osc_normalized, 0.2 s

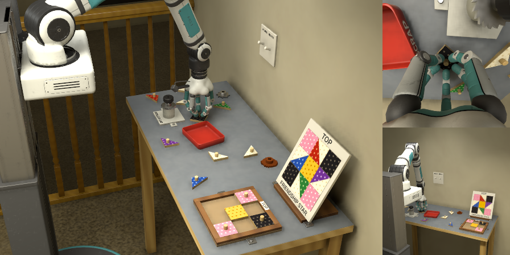R 557 208 33, 0 0 -100, 71 70 0, 25, tips 0 -20 147, 20 -7 147, 12 17 147, -13 17 147, -21 -7 146. Base. Camera 112 -1512 1060, 20 83 -53, 97 -24 0

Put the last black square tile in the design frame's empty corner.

[-0.001, 0.000, -0.037, 0.000, 0.000, 0.000, 0.80, 0.000, 0.017, 0.000, -0.017, 0.006, 0.001, -0.011, -0.019, 0.001, 0.010, -0.015, 0.000, 0.015, 0.004, 0.000, 0.000, 0.000, 0.000]
